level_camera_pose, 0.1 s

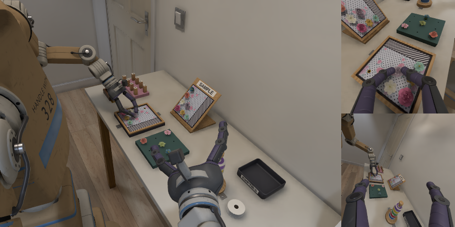R 53 345 377, -3 7 100, 90 -43 6, 126, tips 0 -74 146, 0 74 147. L -132 676 903, 63 72 -30, -44 1 -90, 12, tips 0 14 146, 0 -14 147. Base. Camera 718, 3 60 80, 100 -5 0
R513586344497507600590457506126t500500500i500500500 L467669476563572470456501410012t500500500i500500500 B500500500

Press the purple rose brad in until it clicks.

L467669476560572465449501414000t500496499i500505499
